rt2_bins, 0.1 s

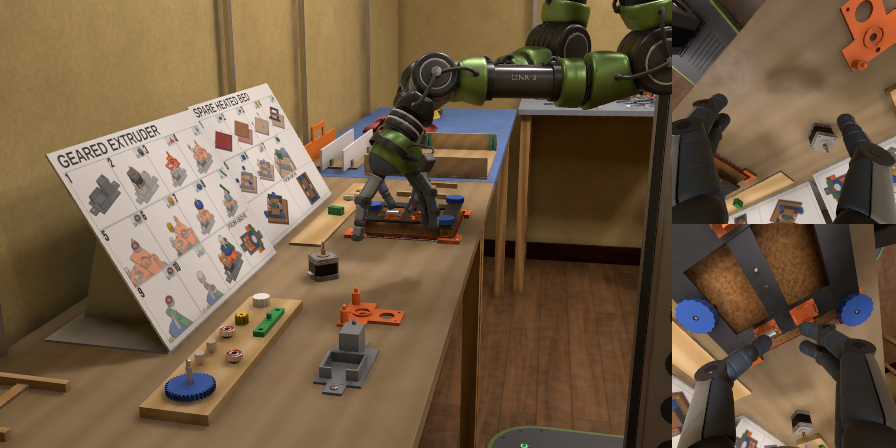R 407 62 64, -7 4 -100, -92 38 8, 30, tips 0 -22 144, 12 25 147, -12 24 146. L 367 327 98, 1 0 -100, 71 71 1, 122, tips 0 70 146, 12 -69 147, -12 -69 147. Base. Camera 146 1482 444, 26 -93 -28, -97 -26 -2

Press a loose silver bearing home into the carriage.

0 129 127 136 128 128 128 173 128 127 129 128 128 128 128 129 128 128 128 128 128 128 128 9 128 128 128 128 128 128 128 128 128 128 128 128
